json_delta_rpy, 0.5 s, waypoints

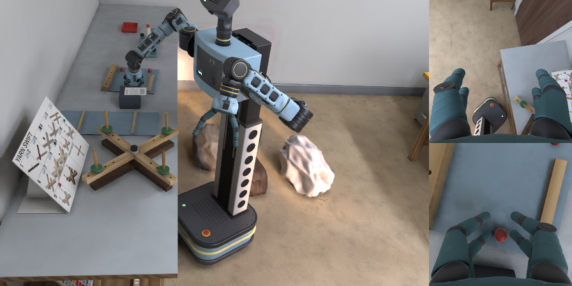R 211 -589 36, -14 -40 -91, -95 32 0, 32, tips 19 -24 131, 19 24 131, -19 25 131, -19 -25 131. L 402 469 436, 42 24 -88, 73 -67 16, 112, tips 19 66 131, 19 -66 131, -19 -66 131, -19 66 131. Base. Camera 1019 1271 1196, -48 -63 -61, -83 56 7

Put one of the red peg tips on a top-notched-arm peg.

{"right": {"position": {"x": 0.3, "y": 0.8, "z": -4.0}, "rotation": {"roll": 0.1, "pitch": 0.0, "yaw": -0.3}, "grip": 0.11, "thumb": {"thumb_x": 0.0, "thumb_y": 11.1, "thumb_z": 0.0}, "index": {"index_x": 0.0, "index_y": -10.9, "index_z": 0.0}, "middle": {"middle_x": 0.0, "middle_y": -10.9, "middle_z": 0.0}, "ring": {"ring_x": 0.0, "ring_y": 7.7, "ring_z": 0.0}}, "left": {"position": {"x": -0.1, "y": 0.4, "z": -0.2}, "rotation": {"roll": 0.0, "pitch": 0.4, "yaw": 0.0}}, "base": {"forward": 0.1, "left": -0.1, "turn_left": 0.0}}
